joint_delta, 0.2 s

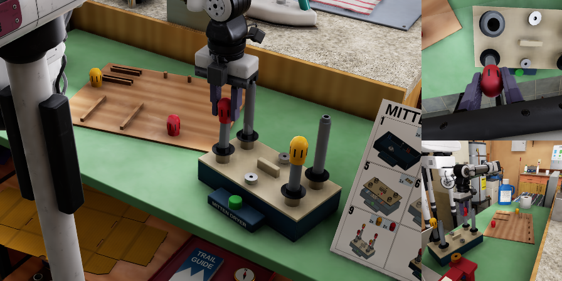R joints -29 105 78 128 72 88 -97, 527 -230 177, 0 -2 -100, -7 -100 2, 30. Torso joints 611. Base. Camera -363 -627 768, 75 36 -56, 45 -90 2

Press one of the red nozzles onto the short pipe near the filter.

R499500499503504497499470 B500500500
